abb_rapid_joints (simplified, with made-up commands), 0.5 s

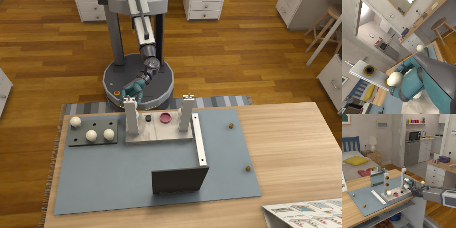R joints -13 73 134 83 43 21, 818 44 164, 99 12 -5, 12 -98 -14, 36, tips 17 18 122, 25 68 123, 6 69 123, -8 29 65, -17 31 57. Torso joints 638. Base. Camera 1414 148 973, -56 6 -83, 4 100 5
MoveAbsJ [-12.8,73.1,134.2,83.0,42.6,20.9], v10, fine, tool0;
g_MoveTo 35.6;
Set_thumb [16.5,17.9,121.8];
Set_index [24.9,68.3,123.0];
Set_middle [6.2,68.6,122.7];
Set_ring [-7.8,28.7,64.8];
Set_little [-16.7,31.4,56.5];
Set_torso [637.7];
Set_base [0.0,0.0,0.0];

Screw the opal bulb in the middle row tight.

MoveAbsJ [-10.5,78.1,118.2,119.9,32.5,18.4], v300, fine, tool0;
g_MoveTo 20.9;
Set_thumb [19.9,51.5,109.9];
Set_index [22.0,51.1,118.6];
Set_middle [5.5,52.0,116.3];
Set_ring [-7.9,29.0,63.7];
Set_little [-16.3,31.5,57.2];
Set_base [0.0,-0.1,0.0];
